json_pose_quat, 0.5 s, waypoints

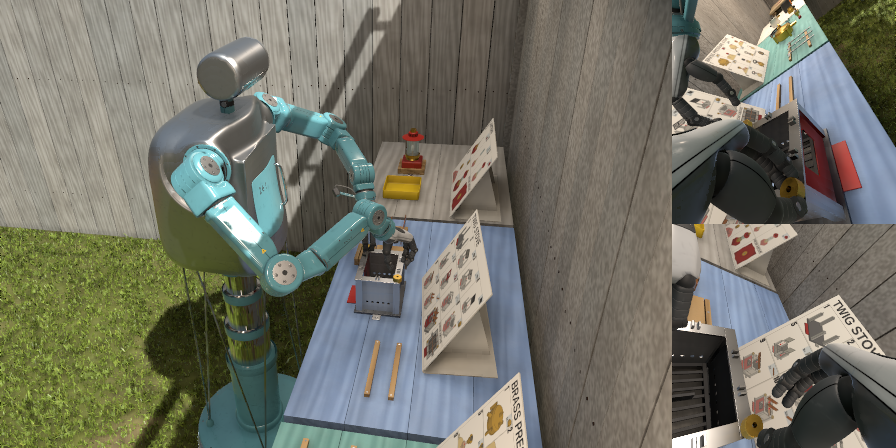R 493 -28 187, 0 0 -100, 74 67 0, 34, tips 15 22 125, 24 72 126, 7 71 125. L 379 127 139, 0 0 -100, -42 91 0, 18, tips 16 -30 124, 24 -62 124, 7 -63 124. Base. Camera 613 -1352 1073, -19 85 -50, 98 20 -3
{"right": {"position": [0.493, -0.028, 0.187], "rotation": [0.002, 0.407, 0.914, 0.001], "gripper": 0.034, "thumb": [0.015, 0.022, 0.125], "index": [0.024, 0.072, 0.126], "middle": [0.007, 0.071, 0.125]}, "left": {"position": [0.379, 0.127, 0.139], "rotation": [0.002, 0.213, -0.977, 0.001], "gripper": 0.018, "thumb": [0.016, -0.030, 0.124], "index": [0.024, -0.062, 0.124], "middle": [0.007, -0.063, 0.124]}, "base": [0.000, 0.000, 0.000]}

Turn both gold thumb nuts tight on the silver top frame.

{"right": {"position": [0.492, -0.029, 0.137], "rotation": [-0.001, 0.408, 0.913, -0.001]}, "left": {"position": [0.379, 0.126, 0.138], "rotation": [0.002, 0.213, -0.977, 0.000], "gripper": 0.003, "thumb": [0.018, -0.045, 0.120], "index": [0.023, -0.057, 0.123], "middle": [0.007, -0.059, 0.123]}}
